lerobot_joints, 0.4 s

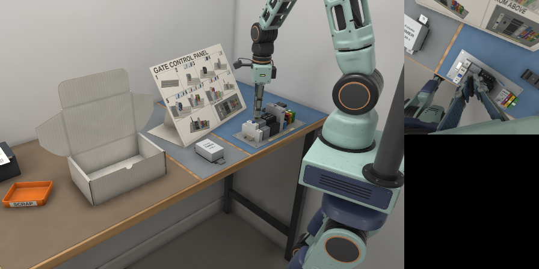R joints 0 16 -27 129 12 37 114, 358 -147 101, 0 0 -100, 51 -86 0, 12. Torso joints 430. Base. Camera -66 886 617, 47 -73 -49, -84 -54 0
{"j1.pos": -0.2, "j2.pos": 16.3, "j3.pos": -26.6, "j4.pos": 128.9, "j5.pos": 11.8, "j6.pos": 37.0, "j7.pos": 114.2, "grip.pos": 8, "t1.pos": 430.0, "forward.pos": 0.0, "left.pos": 0.0, "turn_left.pos": 0.0}

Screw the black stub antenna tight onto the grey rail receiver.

{"j1.pos": -4.5, "j2.pos": 17.3, "j3.pos": -31.4, "j4.pos": 128.9, "j5.pos": 14.8, "j6.pos": 37.0, "j7.pos": 134.4, "grip.pos": 6, "t1.pos": 429.9, "forward.pos": 0.0, "left.pos": 0.1, "turn_left.pos": 0.0}
